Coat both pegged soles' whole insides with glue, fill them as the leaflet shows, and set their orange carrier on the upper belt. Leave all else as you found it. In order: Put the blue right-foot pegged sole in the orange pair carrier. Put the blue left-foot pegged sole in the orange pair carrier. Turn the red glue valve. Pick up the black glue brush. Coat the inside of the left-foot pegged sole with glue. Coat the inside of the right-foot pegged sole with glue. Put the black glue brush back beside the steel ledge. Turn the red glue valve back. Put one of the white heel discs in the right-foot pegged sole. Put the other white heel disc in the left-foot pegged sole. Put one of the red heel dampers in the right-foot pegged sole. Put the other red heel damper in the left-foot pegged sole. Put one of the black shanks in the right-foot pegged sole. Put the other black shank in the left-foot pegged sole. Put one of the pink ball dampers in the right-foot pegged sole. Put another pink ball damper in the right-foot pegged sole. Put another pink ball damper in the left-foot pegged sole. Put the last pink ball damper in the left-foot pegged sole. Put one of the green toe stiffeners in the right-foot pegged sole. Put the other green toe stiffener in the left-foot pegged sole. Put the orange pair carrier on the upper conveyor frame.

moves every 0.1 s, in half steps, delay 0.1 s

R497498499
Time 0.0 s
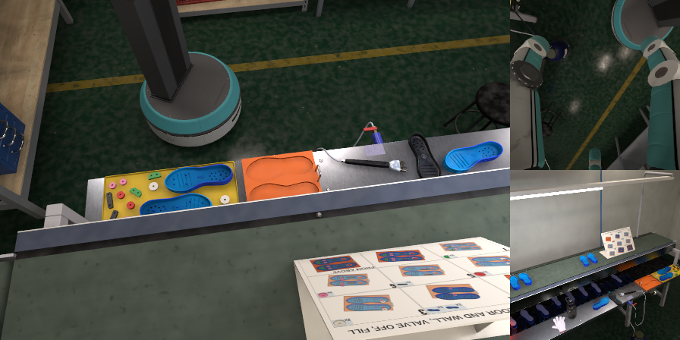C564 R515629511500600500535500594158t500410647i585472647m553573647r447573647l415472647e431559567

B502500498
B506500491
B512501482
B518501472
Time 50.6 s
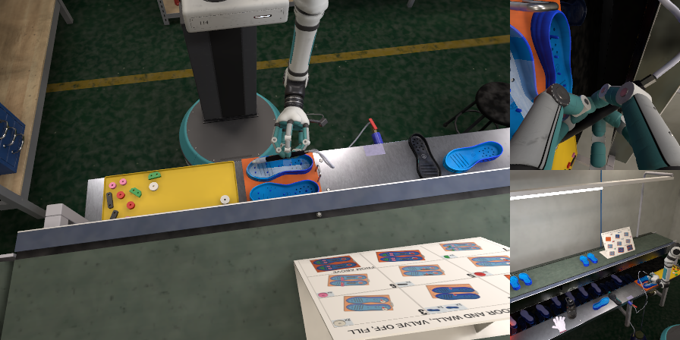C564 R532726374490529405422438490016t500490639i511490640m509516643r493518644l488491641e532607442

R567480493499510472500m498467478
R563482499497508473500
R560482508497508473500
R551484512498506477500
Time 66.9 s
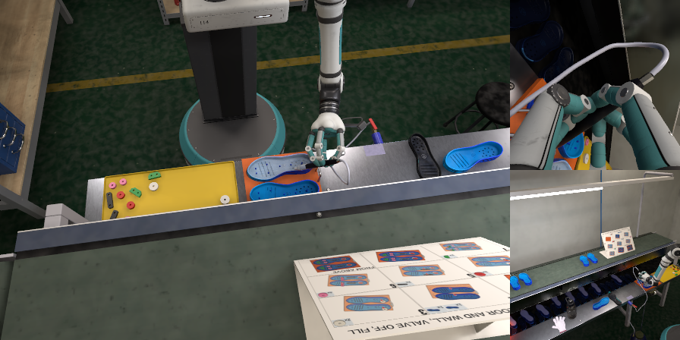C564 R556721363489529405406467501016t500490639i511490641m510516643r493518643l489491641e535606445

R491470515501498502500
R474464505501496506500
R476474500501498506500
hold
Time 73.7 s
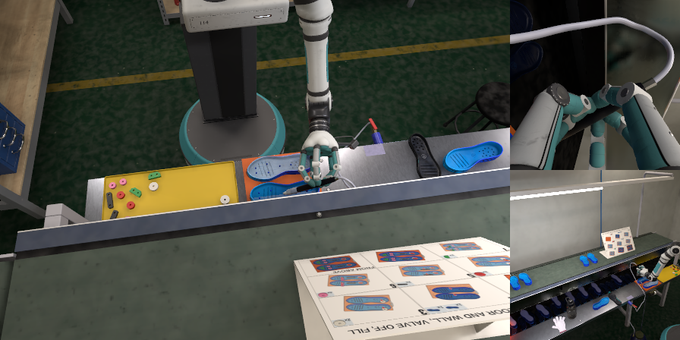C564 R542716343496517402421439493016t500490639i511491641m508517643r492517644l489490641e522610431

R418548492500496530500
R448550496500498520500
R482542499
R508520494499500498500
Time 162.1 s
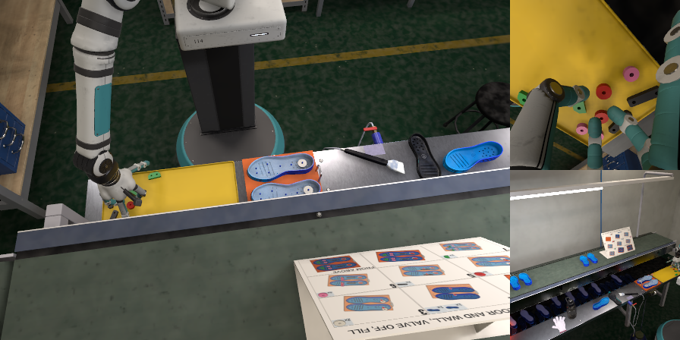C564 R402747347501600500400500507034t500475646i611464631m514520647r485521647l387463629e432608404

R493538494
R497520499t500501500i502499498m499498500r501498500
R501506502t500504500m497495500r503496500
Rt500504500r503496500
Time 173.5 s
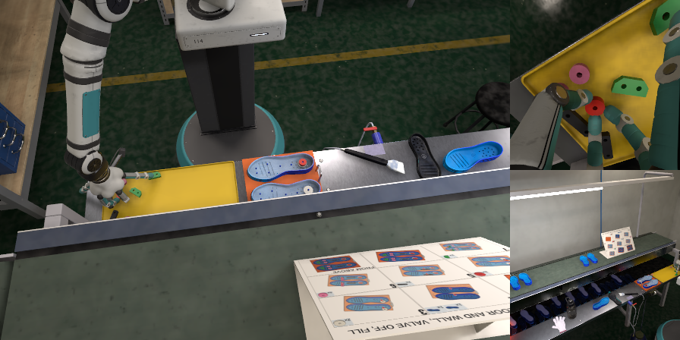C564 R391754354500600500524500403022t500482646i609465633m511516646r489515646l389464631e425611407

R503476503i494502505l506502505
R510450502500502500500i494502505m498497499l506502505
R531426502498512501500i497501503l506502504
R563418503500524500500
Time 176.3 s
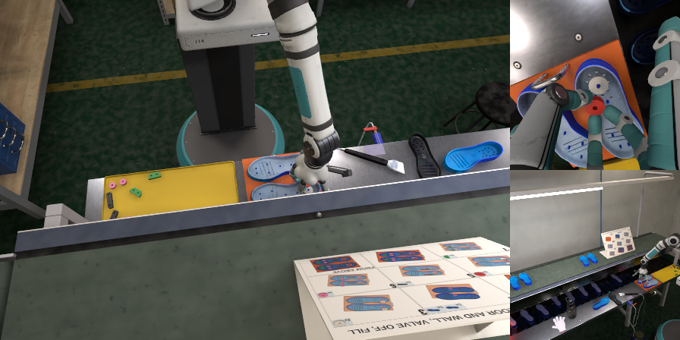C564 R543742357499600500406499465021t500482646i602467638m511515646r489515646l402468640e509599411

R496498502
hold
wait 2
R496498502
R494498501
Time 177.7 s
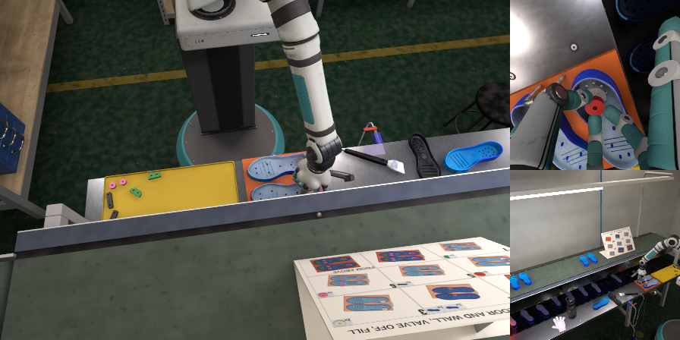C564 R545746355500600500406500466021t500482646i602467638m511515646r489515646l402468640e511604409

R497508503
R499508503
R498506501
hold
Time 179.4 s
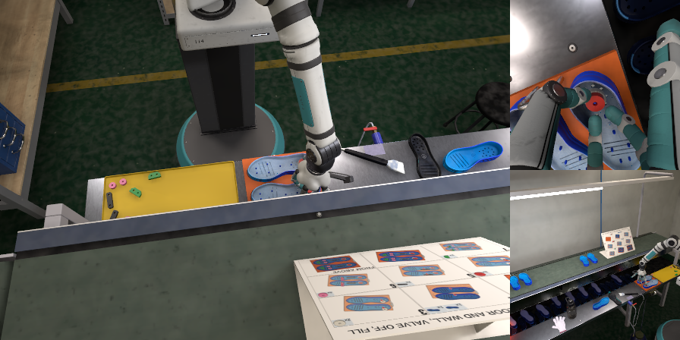C564 R545746355500600500406500466027t500479646i601468639m512518646r488517646l401468640e511603409

R399464505504510500500t500499500i506498495l490497492
R374480507507512501500i507497494r500501500
R368492508507512501500i506497494l495499496
R369498509507514501500i504498496
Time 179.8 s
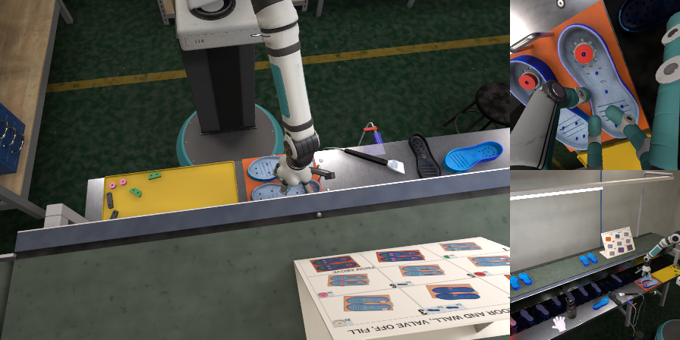C564 R526738356500600503404501471028t500478646i608465633m513518646r487518646l390464632e500594410

R369498509505514502500
R366498508506514504500i504499496
R368498508506514504500
R368498508506514504500
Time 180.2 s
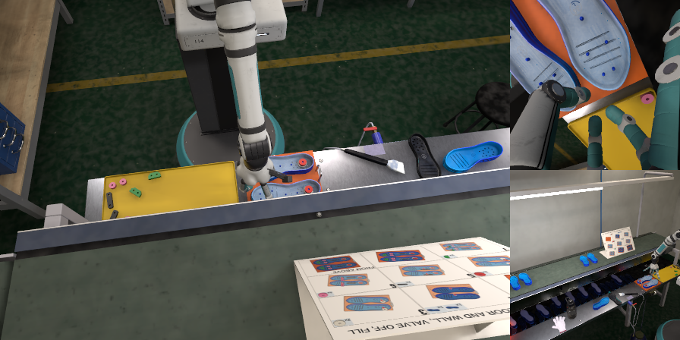C564 R494738357500600508402501483028t500478646i610464631m513518646r487518646l387464629e482590407

R366500508506512504500
R366500508506512504500
R368500508505514502500
R368498508506514504500
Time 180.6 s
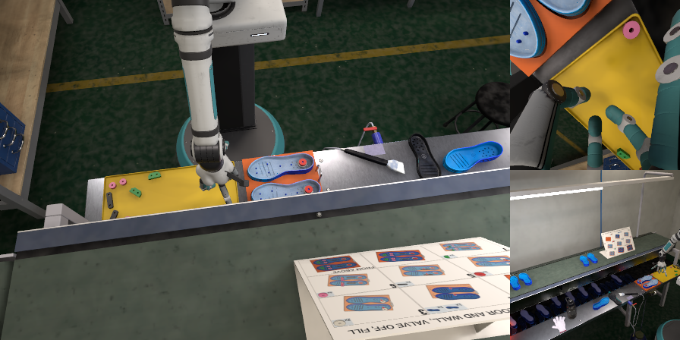C564 R466738359499599512400500492028t500478646i611464631m513518646r487518646l387464629e466590406

R369498509506512504500
R370498507506512504500
R368498508506514504500
R368500508507514506500
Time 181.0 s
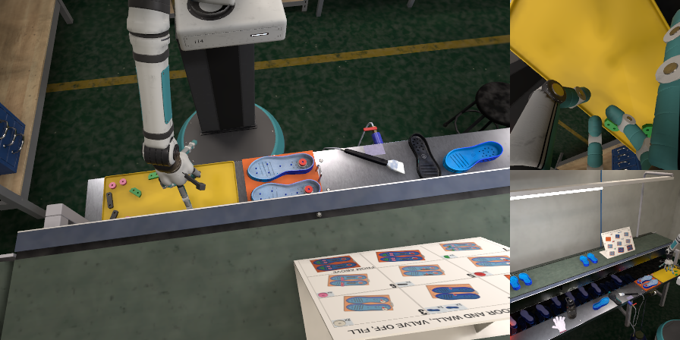C564 R438738360499599517400499502028t500478646i611464631m513518646r487518646l387464629e451593407

R368498508507512506500
R370498507506512504500
R370500507504514505500
R372510508505514507500
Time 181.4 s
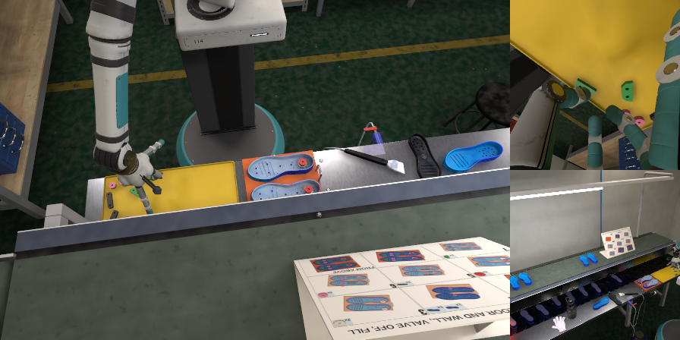C564 R413738362499598521401497511028t500478646i611464631m513518646r487518646l387464629e440598407

R380520509507512506500
R413534505504508505500
R449544503502504504500
R481540502
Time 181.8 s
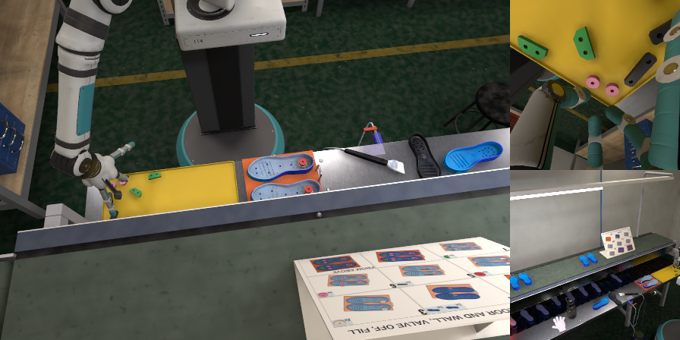C564 R387744363498597526402493520028t500478646i611464631m513518646r487518646l387464629e426611407

R496528502
R501514502
R503508503
Ri502499498
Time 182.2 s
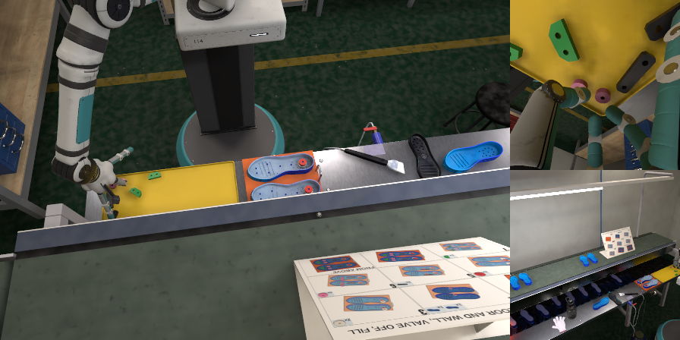C564 R385749363498597526402492520028t500478646i611464631m513518646r487518646l387464629e425614406

hold
R506500508i502499498
R514500516
R515498520i499500500
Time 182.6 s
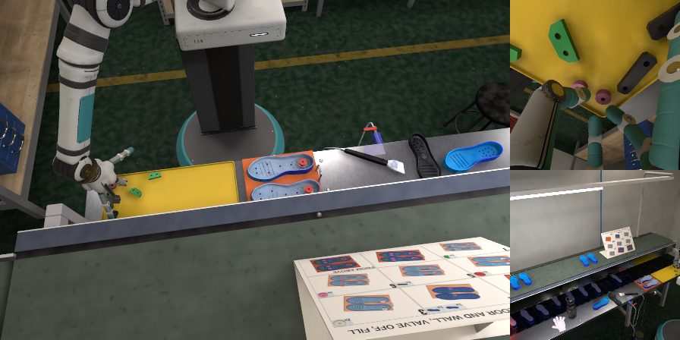C564 R386750364498597525402492520028t500478646i613463629m513518646r487518646l387464629e425613406

R516498521i499500500
R515498520
R515500520i498501501
R515500520i498501501
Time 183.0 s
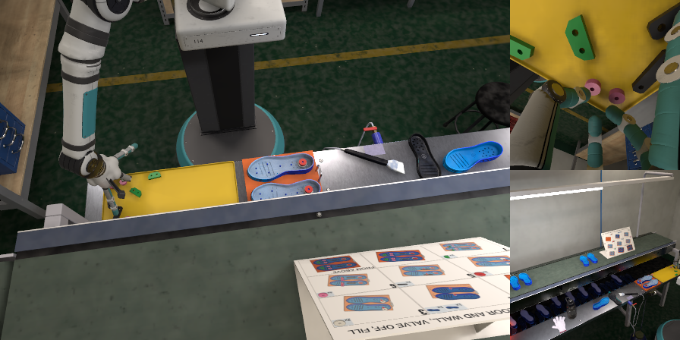C564 R388750367497597525402492520028t500478646i611464630m513518646r487518646l387464629e426611407

R514500518
R510500513i503498495
R505498507i505497494
R502490504i505497493
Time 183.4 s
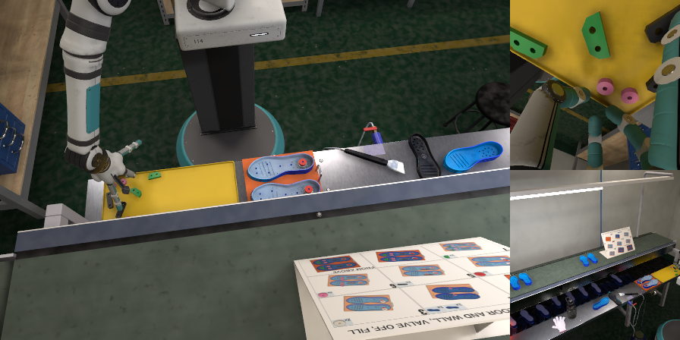C564 R391750371497597524402492520028t500478646i610465631m513518646r487518646l387464629e426608408

R501478502i504498494
R502464499i503499496
R503458492i502500498
R514468461491502500500
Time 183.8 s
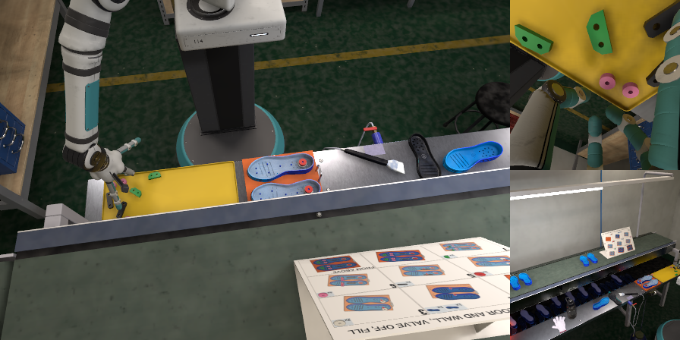C564 R391744370497597525402492520028t500478646i611464631m513518646r487518646l387464629e428604409

R523480429481502497500i502499498
R526490414472500497500i502499498
R525496417468500497500
R521502434473500499500i504499496
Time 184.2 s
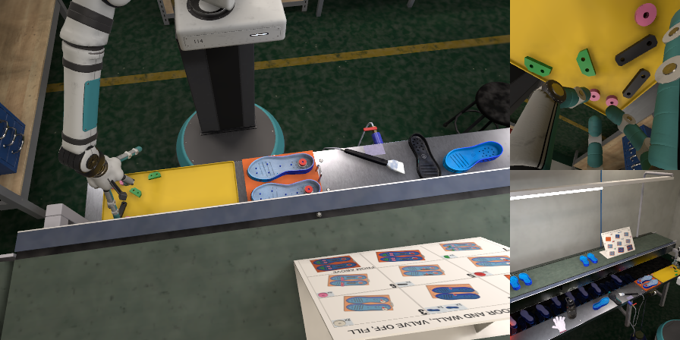C564 R395741355499599511402497522028t500478646i610464632m513518646r487518646l387464629e431604408

R515510454484500498500
R507510477491500500500
hold
hold
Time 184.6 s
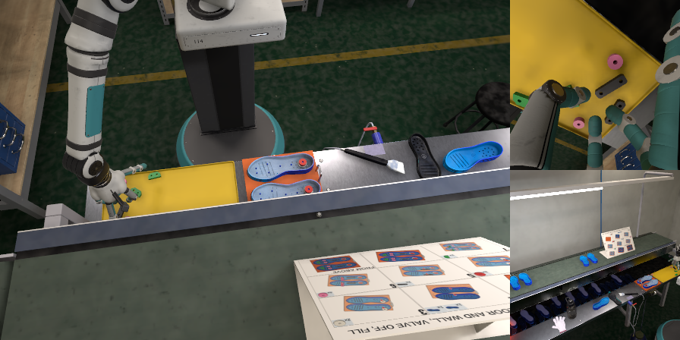C564 R398743346500600500402500522028t500478646i610464631m513518646r487518646l387464629e432605406

hold
hold
hold
R503498503
hold
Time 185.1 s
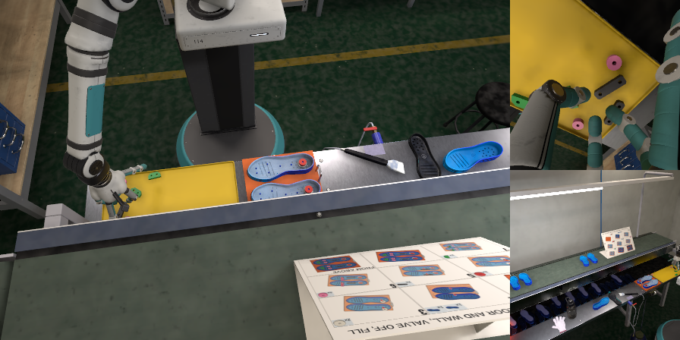C564 R398743346500600500402500522028t500478646i610464631m513518646r487518646l387464629e432605406

hold
hold
R492512491
R481528482
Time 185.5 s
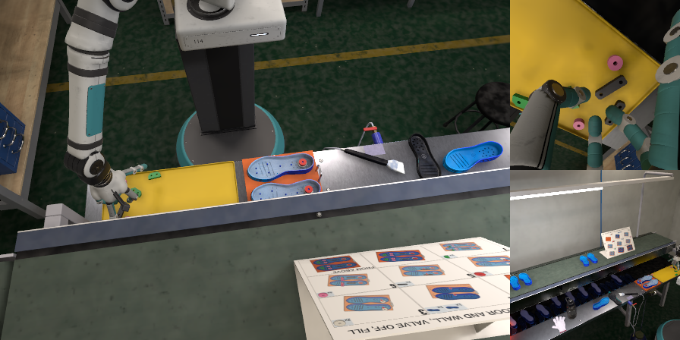C564 R398743346500600500402500522028t500478646i610464631m513518646r487518646l387464629e432605406

R479544483
R480550485
R488540492500500500500
R497522499t500501500i502499498m499499500r501499500
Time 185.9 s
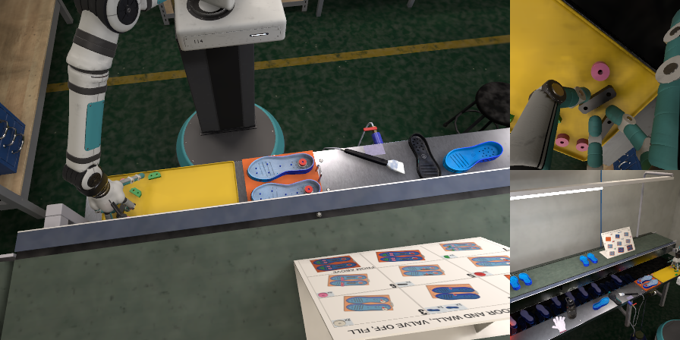C564 R394754341500600500402500522028t500478646i611464631m513518646r487518646l387464629e428617402

Rt500504500m497497500r502496500
hold
Rt500504500m497497500r502496500
Rt500504500m497496500r503496500
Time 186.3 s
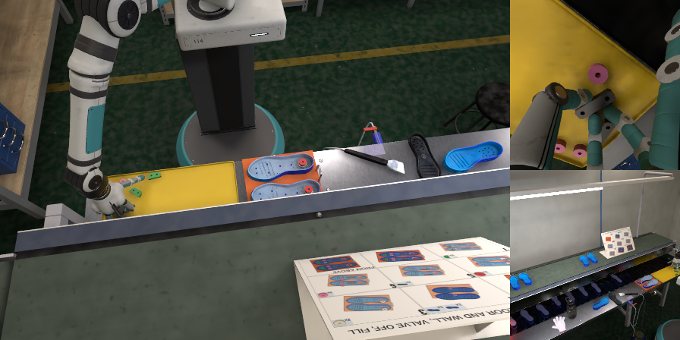C564 R394754341500600500402500522020t500482646i611464631m511515646r489515646l387464629e428617402

Rt500501500m501500500r500501500
Rt500503499i501500499m499498499r502498499l501500501
Rt500503498i498501502m498497498r502498498l504501503
R502498504i496501503r502497499l506501505
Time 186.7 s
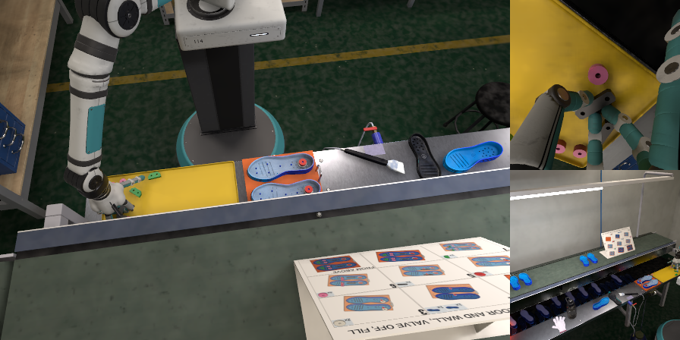C564 R394754341500600500402500522016t500484646i610464632m510513646r491513646l389464631e428617402

R502476504i496501504l506502505
R508450503500496500500l506502505
R532426508500482500500t500503499i495502504m499498499l506502504
R560418517500466500500
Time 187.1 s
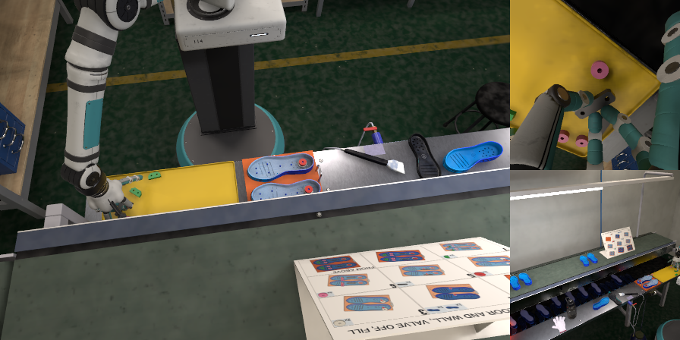C564 R395748342500600500402500519016t500484646i606465635m509513646r491513646l395466636e429613403

R592442525500456500500l504501502
R614474531500452500500i498501501l504501502
R624494533500450500500
R624498533502450499500i498501501r501497498
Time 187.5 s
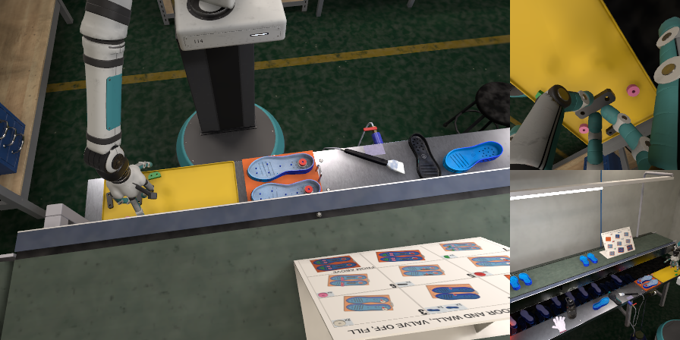C564 R419738348499600499402499481016t500484646i601467639m509513646r491513646l402468640e443596407

R625498535502450499500i496501502
R624498533499450498500
R624498533499450498500
R622498534502450499500
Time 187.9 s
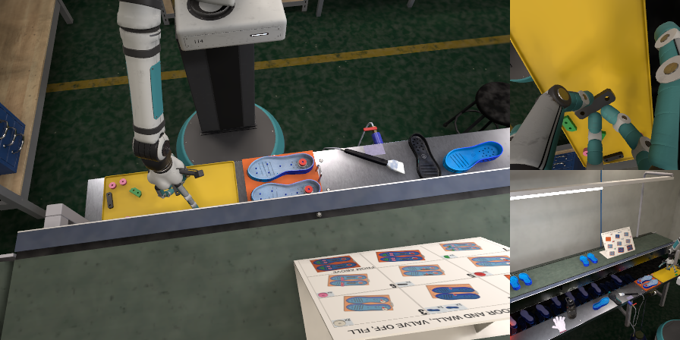C564 R446738355500600500416499446015t500484646i598468640m509513646r491512645l402468640e457589409

R622498534502450499500
R622498534499450498500
R622498534499450498500r500498499
R622498534501450497500
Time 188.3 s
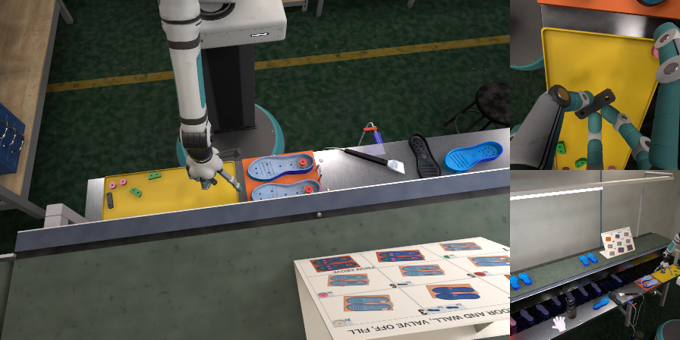C564 R469738361499600500438499422015t500484646i597468640m509513646r491512645l402468640e468586410

R622500534502450499500
R622500534500450500500
R622498534499450498500
R621498532501452497500
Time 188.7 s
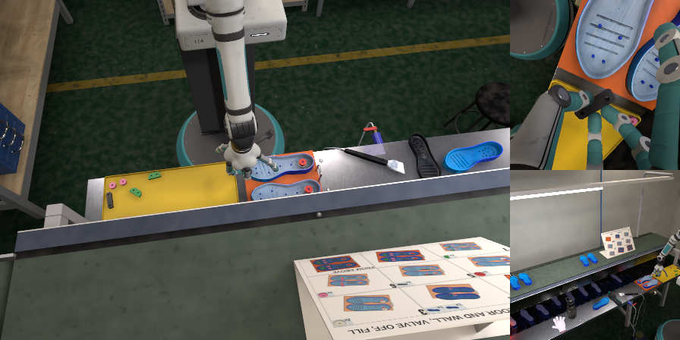C564 R496738369499600500472499404016t500484646i597468640m509513646r491512646l402468640e483584413

R619504533501452497500
R614512531501452497500
R587524523501464497500
R555532515501478497500
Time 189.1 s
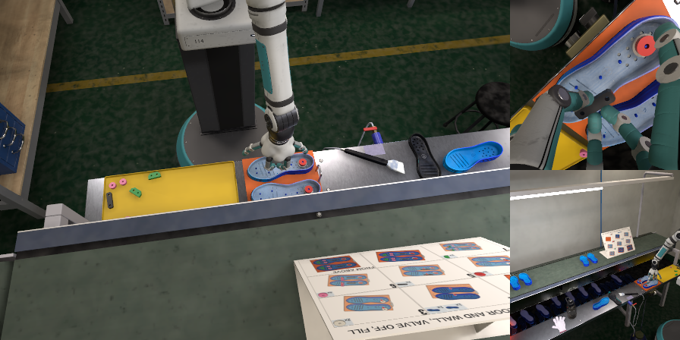C564 R523741376499600500509500400016t500484646i597468640m509513646r491512646l402468640e501587416

R523522507499490498500
R505506502
hold
hold
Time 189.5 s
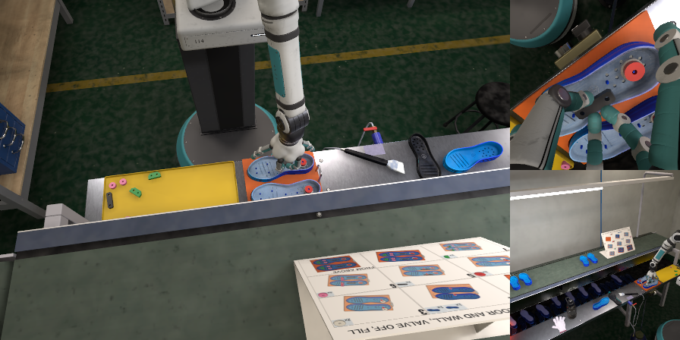C564 R526744376500600500513500401016t500484646i597468640m509513646r491512646l402468640e504590416

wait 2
R496500502
Rt500504498m500498500r500498500l500500501
R496498502
hold
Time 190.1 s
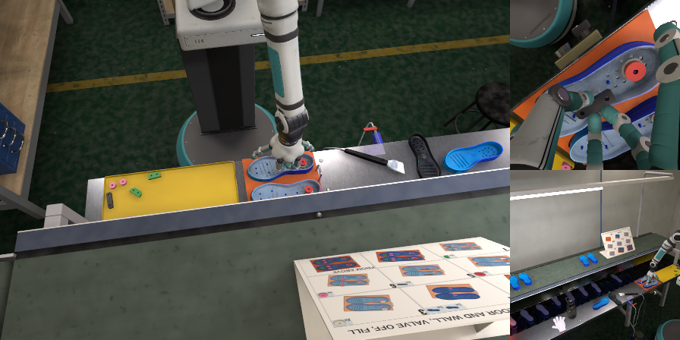C564 R526744376500600500513500401016t500484646i597468640m509513646r490513646l402468640e504590415

hold
R505508507500498500500m499497498r501497498
R511518510500496500500
R508520509
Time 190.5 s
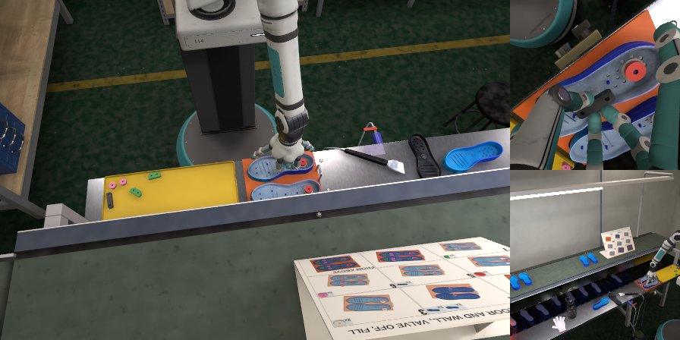C564 R526745377500600500514500401016t500484646i597468640m509513646r490513646l402468641e504590415

R502514504
R498510501
R498508501
R498506501
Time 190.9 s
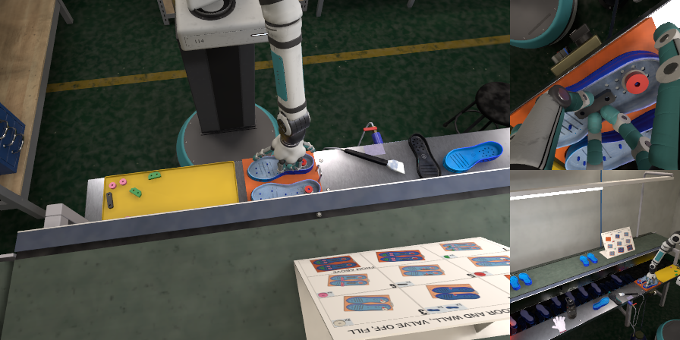C564 R528749378500600500515500401015t500484646i597468640m509513646r490512646l402468641e506593414

hold
hold
R498500501m500498500r501498500
Rt500501500m500499500r500499500
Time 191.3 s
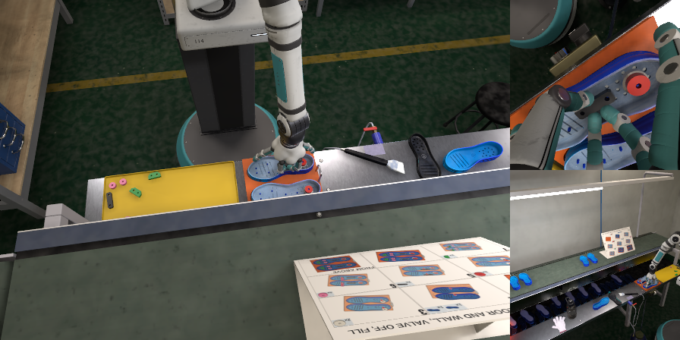C564 R528750378500600500515500401015t500484646i597468640m509512646r491512646l402468641e506594413

R499500503t500499500m500501500r500500499
Rr500501500
Rt500499499m501501500r499501500
Rm502502500r499501500
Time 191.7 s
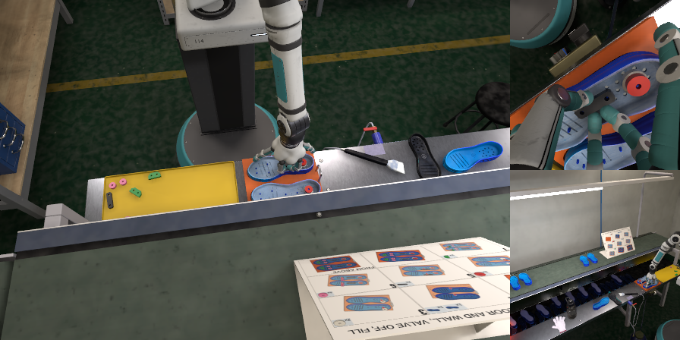C564 R528750378500600500515500401016t500483646i597468640m508512645r490513646l402468641e507594413

R498496501t500498500r499501500
R498488501m502503501r499501500
R496468502t500496501m503505501r498503500
R486450502500498500500i506498496l495498496
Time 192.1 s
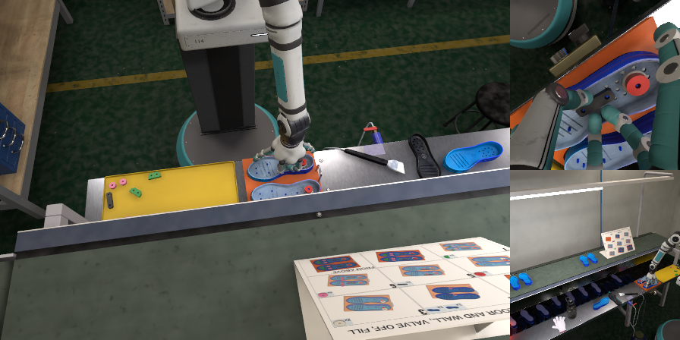C564 R528748378500600500515500401020t500481646i597468640m510514645r489514646l402468641e506592415

R446446502502484499500i509497494r498503501l490497493
R405454502506468499500i510497493m501501501l489497492
R378472501506460499500i508497494l491497493
R369490501506456499500t500499500i507498495l495498495
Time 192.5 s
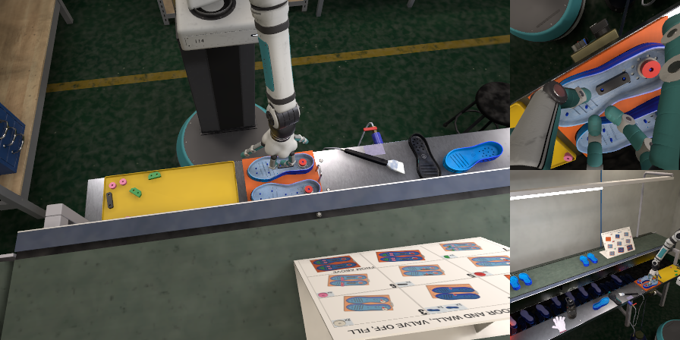C564 R517739378500600502527502404027t500479646i605466635m512517646r487517646l393465634e497585417

R366500504508454499500l497499497
R366500504508454499500i502499498r500501500l497499497
R366498502506454499500
R366498502505454498500i502499498
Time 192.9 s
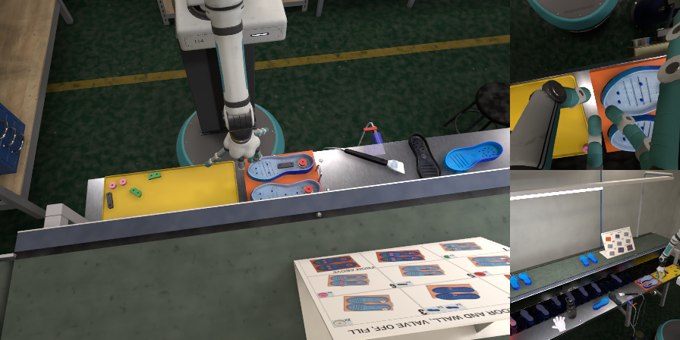C564 R486738378501600508561506421028t500478646i611464631m513518647r487518647l390464632e477582414

R366500502505454498500l496499497
R366500502507454497500
R366500502507454497500i501500499l498500498
R366500502507454497500
